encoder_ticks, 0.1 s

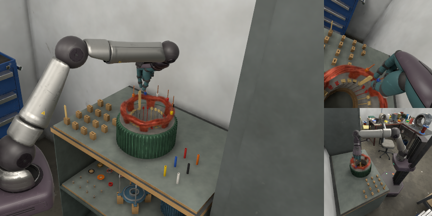R joints -18 40 -21 61 54 89 -99, 587 201 255, -3 7 -100, -11 99 7, 0, tips 15 36 125, 16 57 126, 6 43 73, -10 40 66, -21 39 59. Torso joints 638. Base. Camera 18 -918 951, 43 72 -54, 88 -47 7
1838,2498,1814,2737,2662,3057,919,0,15,36,125,16,57,126,6,43,73,-10,40,66,-21,39,59,638,0,0,2048

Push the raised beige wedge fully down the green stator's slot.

1844,2511,1823,2732,2623,3086,825,0,15,38,125,16,56,126,7,43,74,-10,41,65,-21,39,60,638,0,0,2048
